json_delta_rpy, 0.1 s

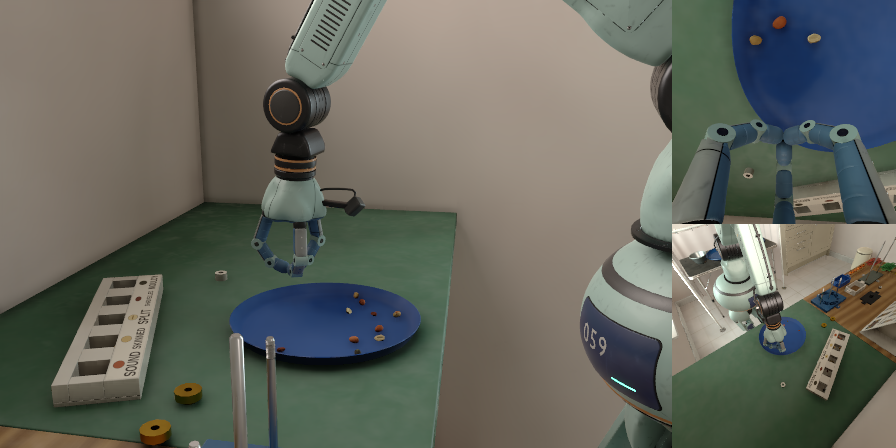R 409 -284 49, 4 -8 -100, 81 58 -1, 3, tips 0 -10 133, 7 4 132, -9 6 133. Base. Camera 523 631 363, -19 -95 -25, -98 20 0

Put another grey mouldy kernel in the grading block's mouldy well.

{"arm": {"position": {"x": 23.0, "y": -6.2, "z": 0.6}, "rotation": {"roll": -0.6, "pitch": -1.0, "yaw": 2.4}, "grip": 0.00}}
